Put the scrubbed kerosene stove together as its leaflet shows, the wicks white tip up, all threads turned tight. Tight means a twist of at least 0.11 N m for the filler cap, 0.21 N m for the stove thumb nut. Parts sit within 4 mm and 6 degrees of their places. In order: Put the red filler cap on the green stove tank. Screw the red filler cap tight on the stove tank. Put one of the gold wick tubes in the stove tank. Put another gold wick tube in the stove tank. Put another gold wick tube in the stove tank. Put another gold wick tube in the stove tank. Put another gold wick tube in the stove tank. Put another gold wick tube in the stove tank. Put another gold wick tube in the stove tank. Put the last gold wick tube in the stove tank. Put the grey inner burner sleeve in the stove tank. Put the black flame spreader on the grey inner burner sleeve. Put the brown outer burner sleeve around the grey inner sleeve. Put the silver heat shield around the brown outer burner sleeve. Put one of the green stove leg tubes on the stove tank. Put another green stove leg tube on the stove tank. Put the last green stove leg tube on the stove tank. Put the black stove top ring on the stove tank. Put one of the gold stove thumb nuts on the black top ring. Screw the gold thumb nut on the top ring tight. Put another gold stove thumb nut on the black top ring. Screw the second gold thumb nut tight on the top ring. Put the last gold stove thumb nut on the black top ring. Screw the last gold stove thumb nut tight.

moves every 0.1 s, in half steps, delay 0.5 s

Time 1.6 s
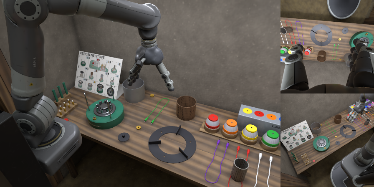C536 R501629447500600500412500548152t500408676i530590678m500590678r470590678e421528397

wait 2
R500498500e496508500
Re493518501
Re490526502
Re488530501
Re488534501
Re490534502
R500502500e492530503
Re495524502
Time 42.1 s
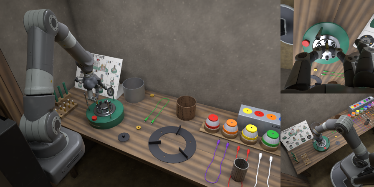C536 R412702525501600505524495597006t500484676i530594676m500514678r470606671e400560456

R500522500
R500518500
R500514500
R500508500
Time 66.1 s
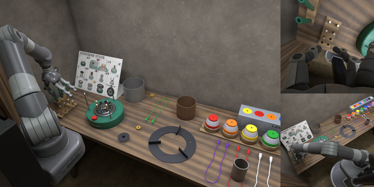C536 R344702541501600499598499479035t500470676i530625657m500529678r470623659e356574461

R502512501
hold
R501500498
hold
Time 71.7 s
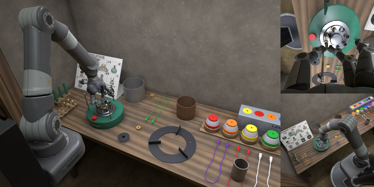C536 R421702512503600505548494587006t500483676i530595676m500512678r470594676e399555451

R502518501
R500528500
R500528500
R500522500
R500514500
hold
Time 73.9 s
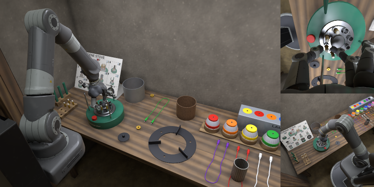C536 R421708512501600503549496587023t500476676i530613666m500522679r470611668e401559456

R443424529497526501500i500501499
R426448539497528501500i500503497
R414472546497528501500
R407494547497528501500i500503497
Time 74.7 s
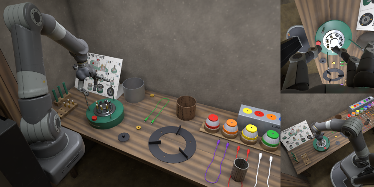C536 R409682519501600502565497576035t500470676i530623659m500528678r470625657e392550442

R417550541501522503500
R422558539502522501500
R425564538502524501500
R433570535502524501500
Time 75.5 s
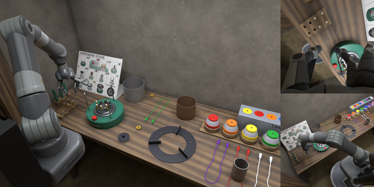C536 R368696539501600500589499545035t500469676i530622659m500528678r470625657e372566459

R496540503
R502524501
hold
R500504500500500500500
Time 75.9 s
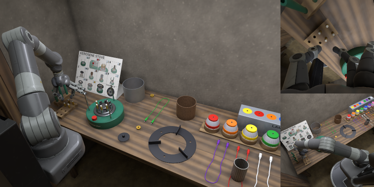C536 R356711545501600499595499530035t500469676i530622659m500528678r470625657e363579468

hold
hold
hold
R500518500t500505500i500502498m500496500
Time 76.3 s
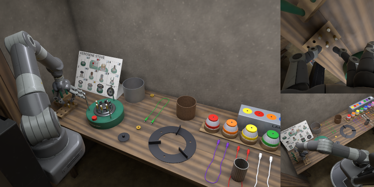C536 R355719546500600500596500528035t500469676i530622659m500528678r470625657e361585472

R501536503
R501538503t500505500m500496500
R499526502t500505500i500503497m500496500
R500512500t500505500m500496500
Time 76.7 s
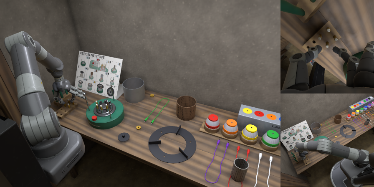C536 R355719546500600500596500528035t500469676i530622659m500528678r470625657e361585472

Rt500505500m500496500
Rt500505500m500496500
Rt500505500m500496500
Rt500505500m500496500
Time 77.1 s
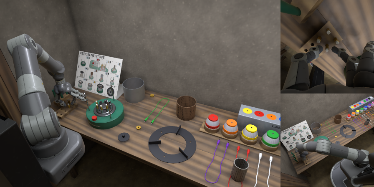C536 R355726546500600500596500528026t500474676i530621660m500524678r470625657e361589474

Rt500505500m500496500
Rt500505500m500496500
Rt500501500m500499500
Rt500502498i500503497m500496498r500499501
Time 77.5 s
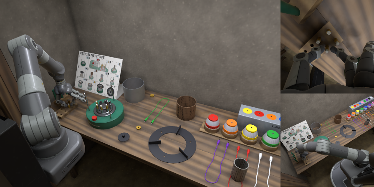C536 R355727546500600500596500528016t500480676i530621661m500519678r470625657e361590475

R501502498t500505497i500500499m500491496r500496503
R501498498t500507497i500496503m500488495r500492507
R500482500i500494505r500493506
R500464500i500495504m500490496r500492506
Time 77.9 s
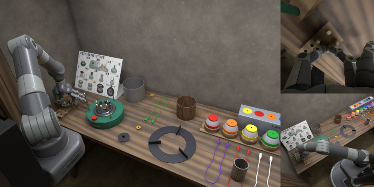C536 R355727546500600500596500528009t500484676i530621661m500516678r470625657e361590475

R505450498i500496503r500492506
R514442494501502498500r500492505
R535432489501504498500i500497502r500492505
R556424481499504497500r500492505
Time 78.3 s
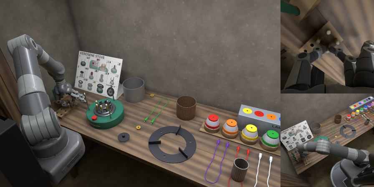C536 R355727546500600500596500528007t500485675i530616664m500515677r470621660e361590474

R573424479498504499500r500492505
R578430474498506499500
R582438474i500499501
R585442474499504497500
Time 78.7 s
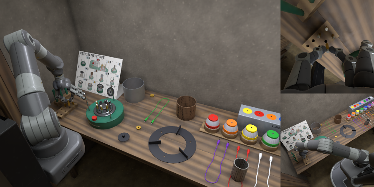C536 R357715545501600501596499527007t500485675i530610669m500515677r470610669e362583470

R588446473499506497500
R590448472
R593454471498504499500
R593462471498506499500e531474475
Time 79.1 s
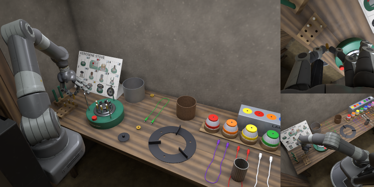C536 R373698541502600501597498523007t500485675i530608670m500515677r470601674e369570463

R596470470499506497500e529480479
R599476469499506497500e532484480
R601492468498506499500e534490490
R599508469500506500500
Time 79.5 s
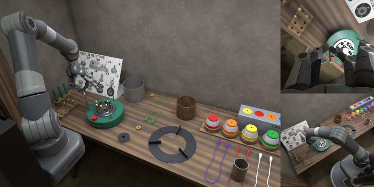C536 R390688535503600501598497521007t500485675i530606672m500515677r470600674e378561455

R588536473499506497500
R572558478499506497500
R547572486501504498500
R526570493501502498500
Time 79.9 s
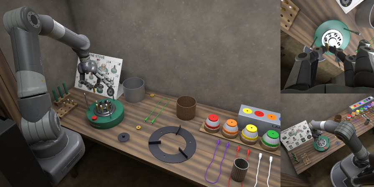C536 R414680528504600501599496516007t500485675i530606672m500515677r470600674e386556450

R509558496
R501544498501502498500
R500526500
R500510500501500498500
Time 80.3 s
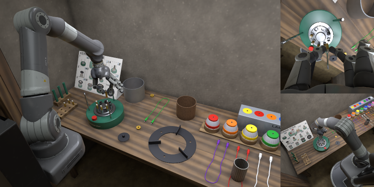C536 R430687523504600500599496512007t500485675i530606672m500515677r470600674e393557453

hold
hold
hold
R498502499
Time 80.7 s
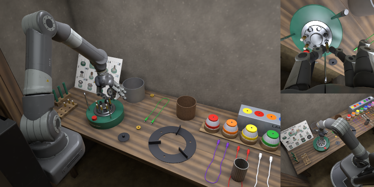C536 R434700522505600500599495511007t500485675i530606672m500515677r470600674e395563460

R496506500
R496514500
R497520501
R500522500
R500520500
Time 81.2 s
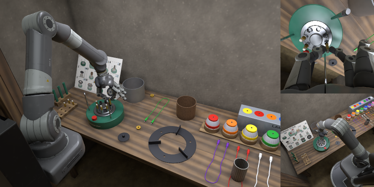C536 R434701522506600501599494511007t500485675i530606672m500515677r470600674e395563461

R500518500
R500514500
R500508500
hold
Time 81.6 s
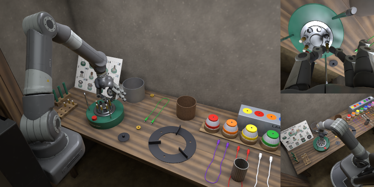C536 R433703522506600500599494511007t500485675i530606672m500515677r470600674e395564462

hold
R500502500t500505498m500492497
Rt500502499i500501500m500497499
Rt500499500m500501500
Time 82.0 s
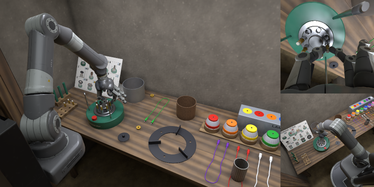C536 R433708522506600500599494511007t500485675i530606672m500515677r470600674e395566464

Rt500498500m500502500
Rt500496500i500500501m500503500
Rt500495500i500498502m500504500
Rt500493500i500508494m500505500r500512493
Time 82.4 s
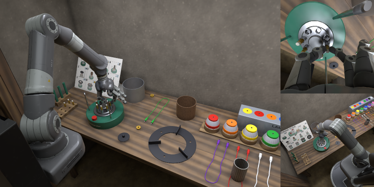C536 R433708522506600501599494511007t500485675i530606672m500515677r470600674e395567464

Ri500508494m500503500r500514491
R500498500t500495500i500514489m500503500r500512492
R500478500t500492500i500512491m500507500r500506496
R500452500499500502500i500511491r500513489
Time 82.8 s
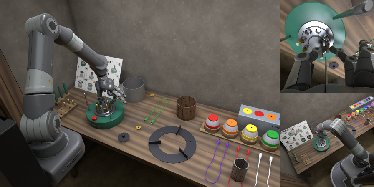C536 R433708522506600501599494511011t500483675i530607671m500518678r470600674e395567464

R496428500499498502500r500511491
R489414504499494502500i500502498r500508493
R474410512499488502500
R459414519499484502500i500503497r500501499
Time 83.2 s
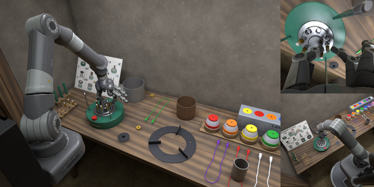C536 R433708522506600501599494511022t500476676i530613666m500522678r470611668e395567464

R439436527499482502500i500505496r500503497
R422460535499482502500
R412486541497482501500
R409506543498484499500
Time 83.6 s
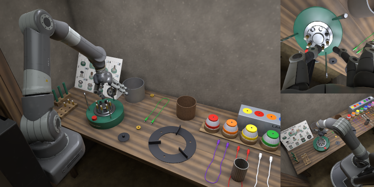C536 R432694522504600501599495512035t500470676i530620661m500528678r470624658e394560456

R409524542500484500500
R411534538501484503500
R418542539501486503500
R418548537499488502500
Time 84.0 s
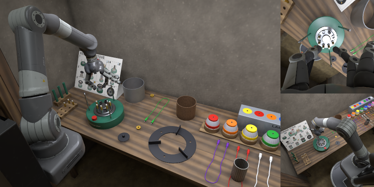C536 R419679528503600501597497525035t500470676i530622660m500528678r470622659e390555450

R419552535499488502500
R422554535501486503500
R426558535502486501500
R429562534502486501500
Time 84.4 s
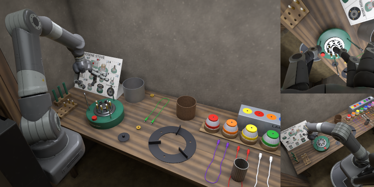C536 R402682536503600501593497536035t500469676i530623658m500528678r470622659e383559455

R431564530501486503500
R436564528501486503500
R450560524502488501500
R460554518502492501500
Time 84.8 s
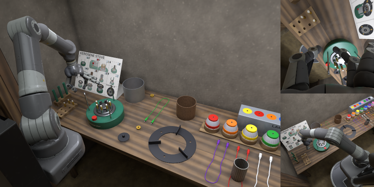C536 R382694545502600500589498546035t500469676i530623658m500528678r470622659e376569464

R474544512501496503500
R490534506501498503500
R499522502
R498510499
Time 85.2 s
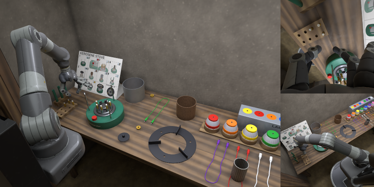C536 R366708552501600500583499555035t500469676i530623658m500528678r470622659e370581472

hold
hold
R502500501
hold
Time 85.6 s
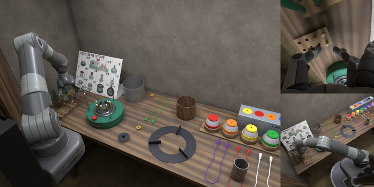C536 R360718555501600500581500559035t500469676i530623658m500528678r470622659e368589477

R500504500t500503500i500501498m500497500r500503497
R499520502t500504500m500496500
R501536503t500504500
R502536501t500504500m500496500r500503497
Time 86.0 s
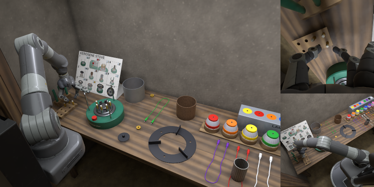C536 R360719554500600500581500559035t500469676i530623658m500528678r470622659e368590477

R500526500t500504500m500496500
R500512500t500504500m500496500
Rt500504500m500496500
Rt500504500m500496500
Rt500504500m500496500
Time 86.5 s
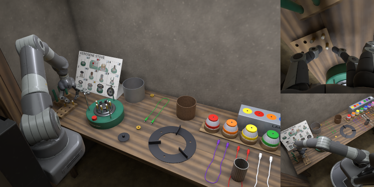C536 R360723555500600500581500559029t500473675i530620661m500525678r470622660e367592478

Rt500504500m500496500
Rt500504500m500496500
Rt500504500m500496500
Rt500504500m500496500
